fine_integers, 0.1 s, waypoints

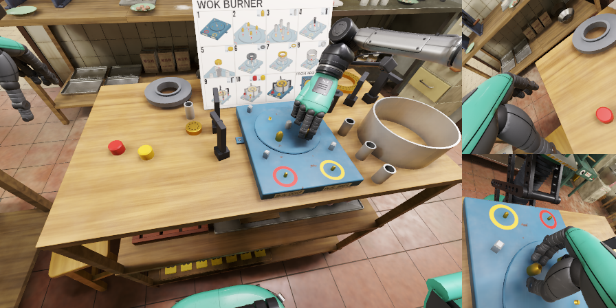R 485 -290 56, -1 2 -100, -75 66 2, 25, tips 15 27 125, 24 66 125, 6 67 125, -10 40 66, -21 39 60. L 542 298 178, 0 0 -100, -100 -2 0, 96, tips 15 12 123, 21 -106 124, 4 -106 125, -13 -107 122, -28 -104 102. Base. Head -10 42. Camera 148 -14 422, 61 -13 -78, -17 -99 3
48545,-29048,5571,12868,-28607,-297,2476,1478,2676,12453,2353,6639,12512,642,6665,12541,-974,3995,6594,-2099,3885,5990,54247,29776,17843,22374,-22038,5,9600,1510,1200,12309,2107,-10570,12422,399,-10624,12529,-1252,-10687,12156,-2813,-10442,10219,0,0,0,-1706,7414

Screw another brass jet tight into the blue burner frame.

48514,-29129,5489,19671,-24323,-167,2538,1500,2640,12443,2355,6634,12514,593,6702,12539,-983,4092,6438,-2082,3922,5959,54273,29724,17879,22205,-22213,-11,9600,1510,1200,12309,2107,-10570,12422,399,-10624,12529,-1252,-10687,12156,-2813,-10442,10219,-26,-68,-2,-1706,7414
